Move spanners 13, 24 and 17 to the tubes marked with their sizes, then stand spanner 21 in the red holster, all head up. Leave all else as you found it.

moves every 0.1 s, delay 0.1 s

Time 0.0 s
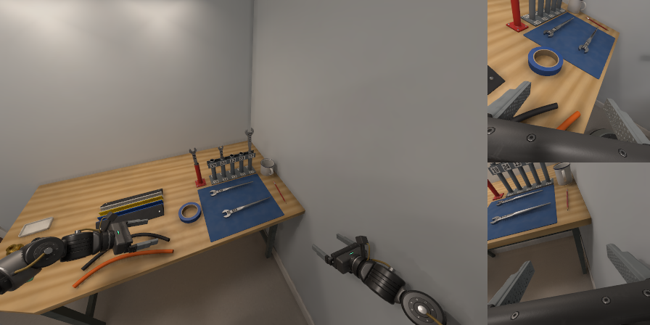C539 R587668340468551580593501536110e633623226 L414661346566553553567491426110e360599251

hold
R497496506499502500500
R492491516498504500500
R486484527497507499500
R481479537496509499500
R478476543496511499500
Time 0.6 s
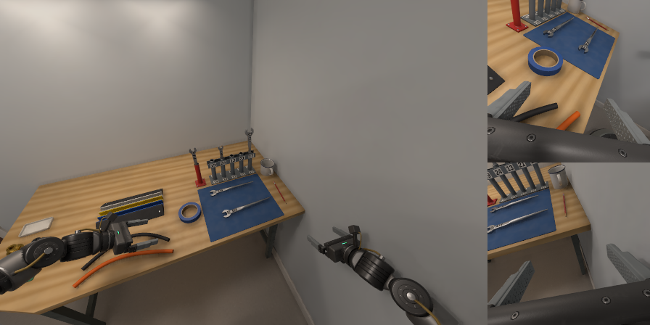C539 R581662350476555580596502527110e627627237 L414661346566553553567491426110e360599251

R478475544495511499472
R477474543495511499500
R478474543495512499460e462504554
R478474543495512499462e460500553
R477474542495511499463e462492554
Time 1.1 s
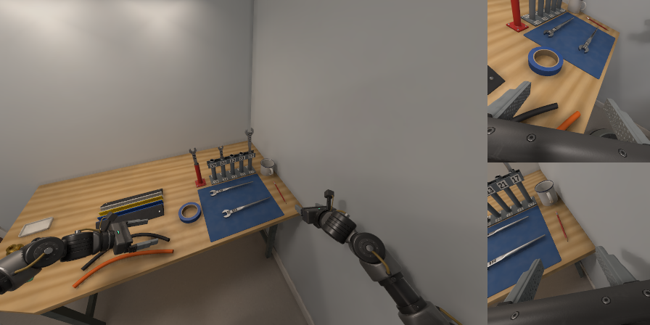C539 R570650371492561579600502508072e613631259 L414661346566553553567491426110e360599251

R480478536496510499500e469488547
R486483527497508499500
R492489516
R497495506
hold
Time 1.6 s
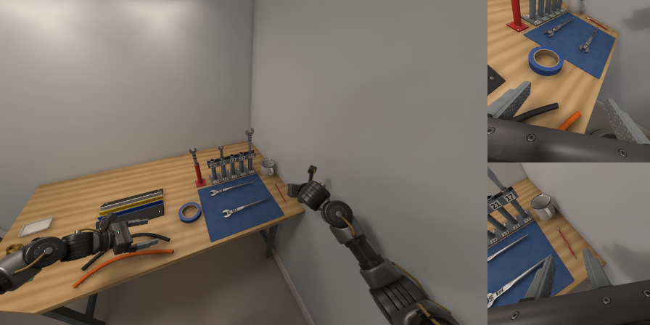C539 R563640386504566575600500495042e599626280 L414661346566553553567491426110e361599251

R501500499500500500500
hold
B503500504
B512500516
B524501532
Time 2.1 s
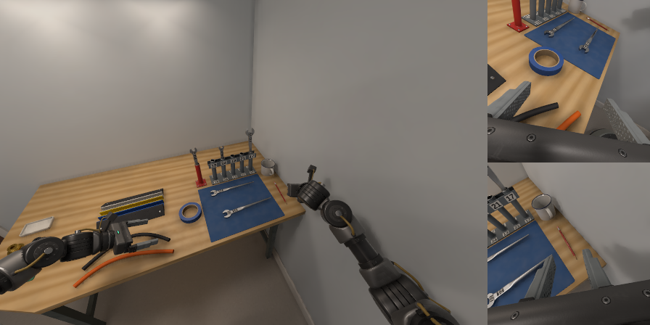C539 R562640387504565576600500495042e598626282 L414661346566553554567492426110e360599252

R499502504 L499502502 B535501546
R498503506 B544502557
R498503505 B550503564
B554503570
L498500499 B553503568
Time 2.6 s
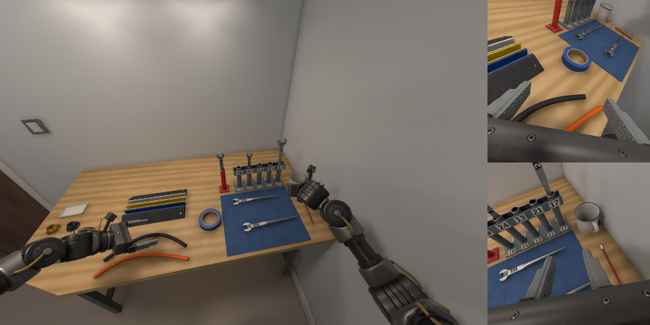C539 R562641386503566575600500495042e598625281 L413661345566553553567491426110e360599250

R499499499 B550503566
B544503559
B538502549
L501499499 B527501533
R502498497 B515501518
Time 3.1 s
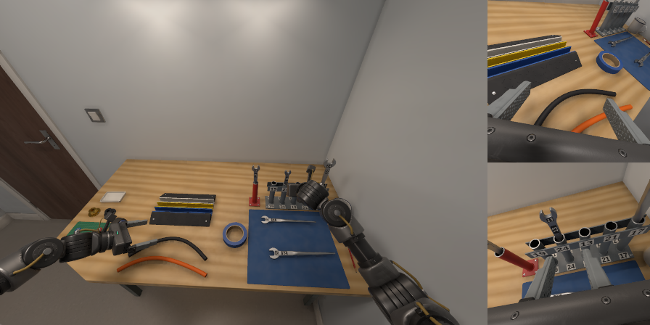C539 R562641386504566575600500495042e599625278 L413661345566553553567491426110e361598250

hold
R503497494 L502497497
hold
R500500500
hold
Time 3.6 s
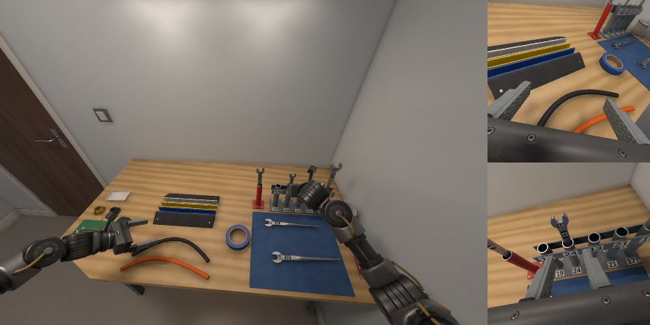C539 R562640386504565576600500495042e598625282 L414661346566553553567492426110e360599252

hold
hold
hold
R501506508497499500500 B500500500
R501514520493498500500
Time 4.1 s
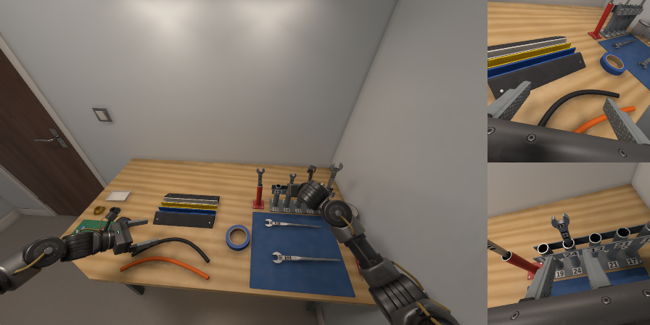C539 R562642388503567574600500496042e597625283 L414661346566553553567492426110e360599252

R500518528491497500500
R499519530492497500500
R499515529495498500500
R501510524
R501505516
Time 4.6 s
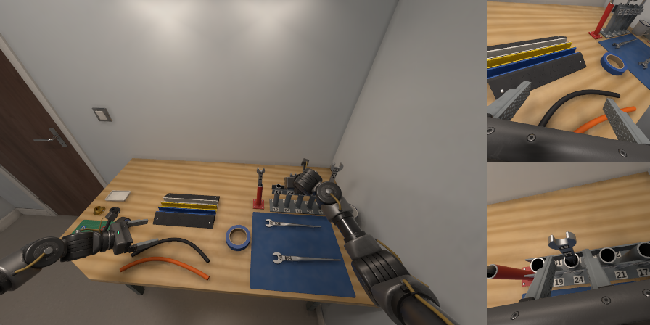C539 R562650402501575566600499500042e589617294 L414661346566553553567491426110e360599251

R501501509
hold
R500500501
R500500500500500500460
R501500500500500500460
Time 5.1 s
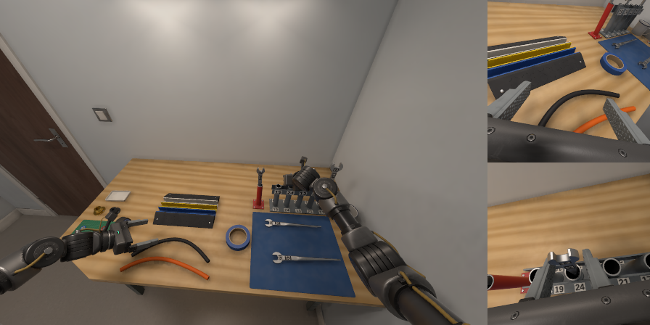C539 R562651405501575567600499500042e589615297 L414661346566553553567491426110e360599251

R501500500500500500460
R500500500500500500471
hold
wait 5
R500498500
hold
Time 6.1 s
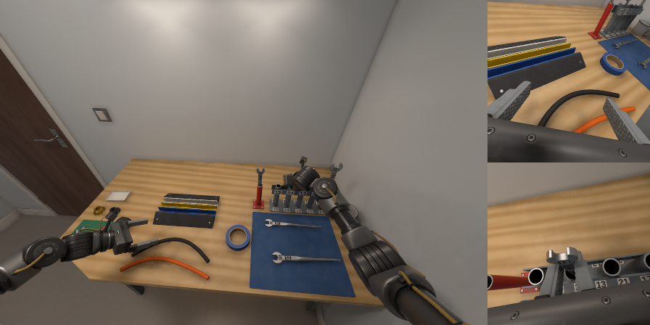C539 R562651405501575566600499500017e588615297 L414661346566553553567491426110e360599251

hold
hold
R500487499501500500500e498503498
R500474497502500501500e499502498
R500460496503500501500e499500500
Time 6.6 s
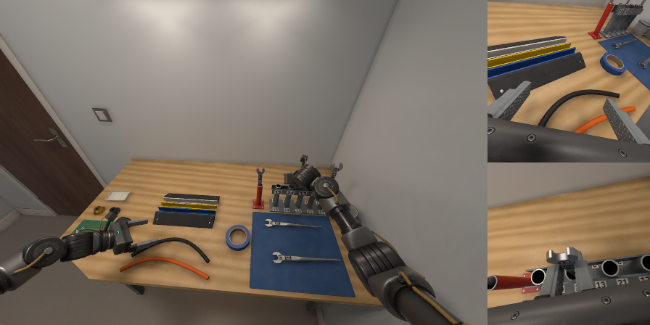C539 R562647405500574567600500500017e588615296 L414661346566553553567491426110e360599251

R500450495503500500500e497498503
R500445496502500500500e490494508
R500445499e484490512
R500445500e479486516
R503447500e478484517
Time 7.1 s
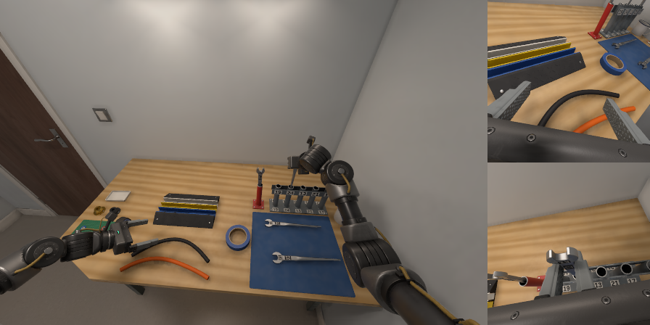C539 R562617403500572570600501500017e582611301 L414661346566553553567491426110e360599251

R518463499500501500500e488489510
R534480497500502500500e500495504
R537495497500503500500e508501499
R530502498
R516503499
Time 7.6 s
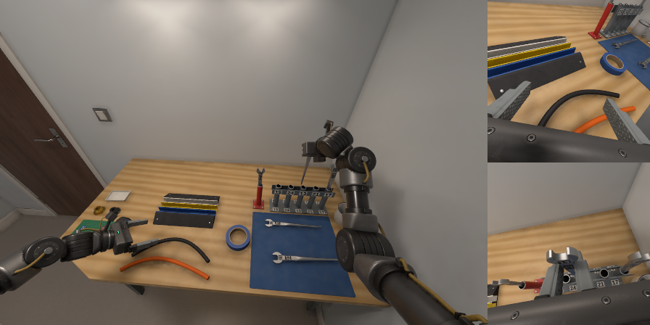C539 R576608402502572570600501497017e580609303 L414661346566553553567491426110e360599251

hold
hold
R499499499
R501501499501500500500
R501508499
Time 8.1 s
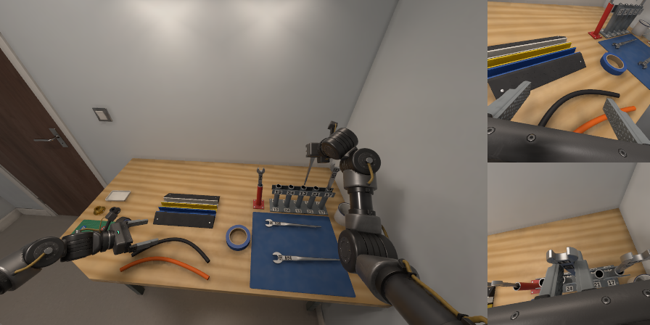C539 R577608402502571570600500497017e582609302 L414661346566553553567491426110e361599251

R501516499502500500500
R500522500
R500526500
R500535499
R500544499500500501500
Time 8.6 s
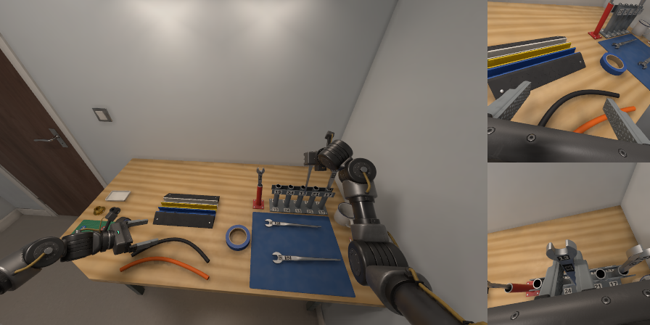C539 R577622402502570571600500496017e589614297 L414661346566553553567491426110e360599251

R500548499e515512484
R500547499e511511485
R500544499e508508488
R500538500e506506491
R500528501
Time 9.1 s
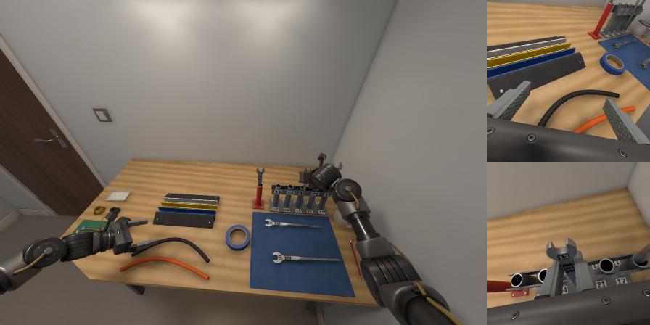C539 R577646402502571570600501497017e595619291 L414661346566553553567491426110e360599251

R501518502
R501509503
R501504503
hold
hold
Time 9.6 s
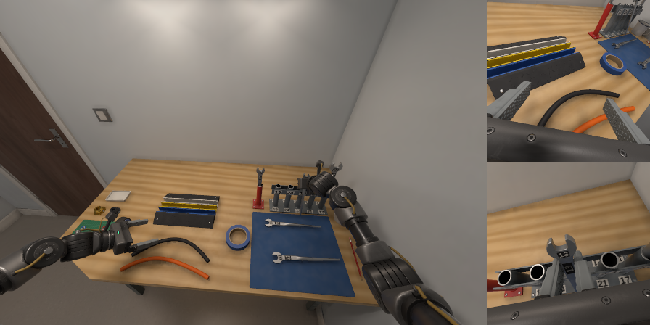C539 R577650402502571571600501496017e595620289 L414661346566553553567491426110e360599251

R500488502503500499500
R500474501506500499500
R501459499508500499500
R500449497510500500500e505501497
R500443496511500500500e504500499
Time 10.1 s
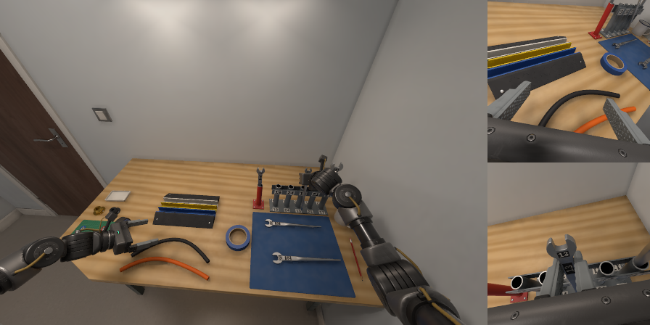C539 R577638401503564577600500496016e598620288 L414661346566553553567491426110e360599251

R499442496511500499500e505498501
R500442497511500499500e507495503
R500448499511500499500e508493503
R500465506511500499500
R500483512509500499500
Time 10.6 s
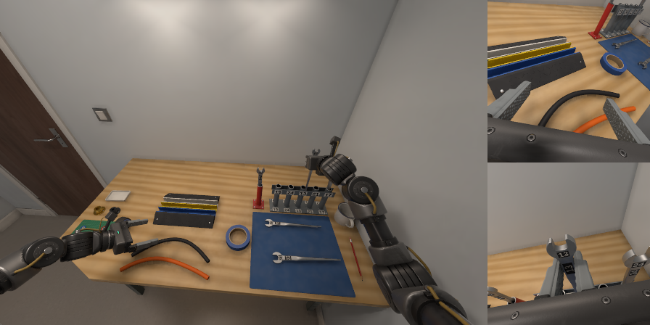C539 R577608401503545589600500497016e602617289 L414661346566553553567491426110e360599251

R502495510505500500500
R501498504502500500500
hold
hold
hold
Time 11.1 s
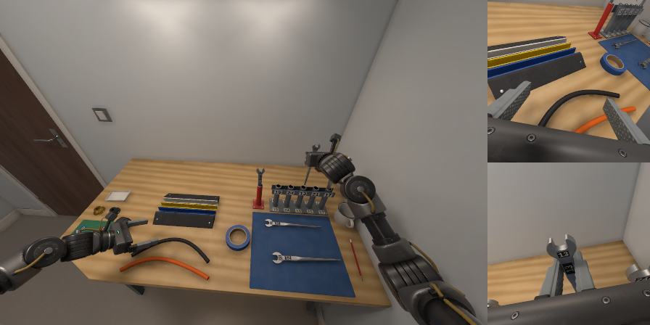C539 R577607404504541591600500496016e604616289 L414661346566553553567491426110e360599251

hold
hold
R501501499
hold
hold
hold
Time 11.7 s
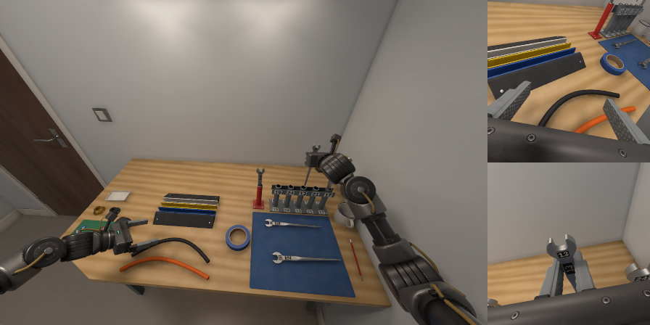C539 R578607404504541591600499496016e605616289 L414661346566553553567491426110e360599251

R500500500
R499502500501500500500
R499504500501500501500
R500505500501500501500
R500505500
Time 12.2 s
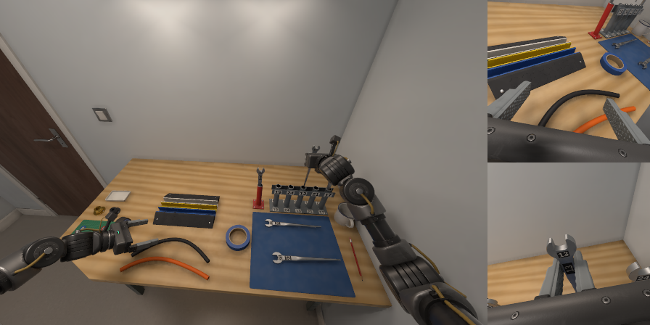C539 R577609404503540591600500496016e605616288 L414661346566553553567491426110e360599251

R500506500
R500506500
R500505499
R500505499
R500505499
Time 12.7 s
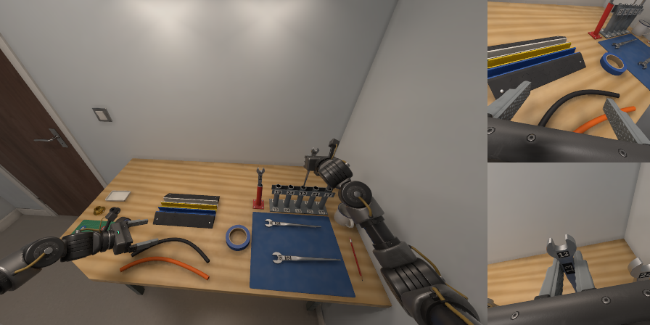C539 R577612404503540591600500496016e606617287 L414661346566553553567491426110e360599251

R500504499
hold
hold
R500501500
R500510500
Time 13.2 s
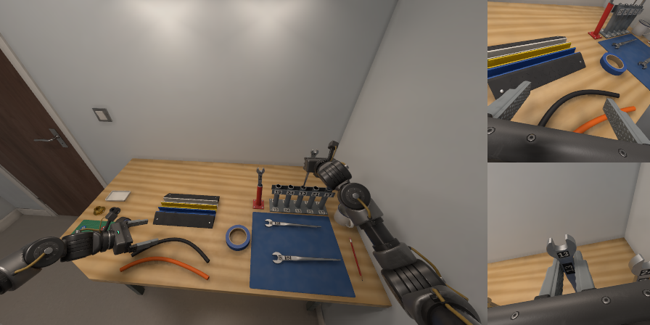C539 R577613404503540591600500496016e606617287 L414661346566553553567491426110e360599251

R500521500e499507493
R501534500e498510490
R500542500e497510489
R501546499e496510489
R500545499e494510491
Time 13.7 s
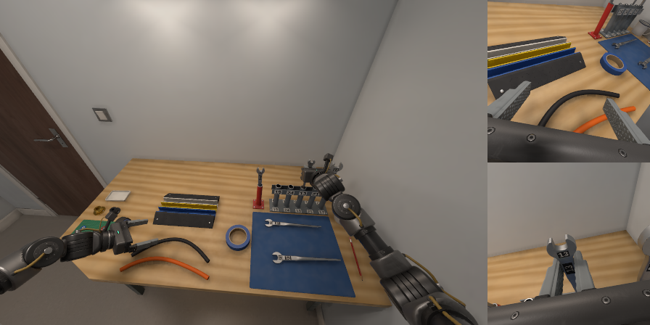C539 R578632404503540592600500496016e604622282 L414661346566553553567491426110e360599251

R499541499e493508493
R500534500e493506495
R500525499
R500515499
R500506499
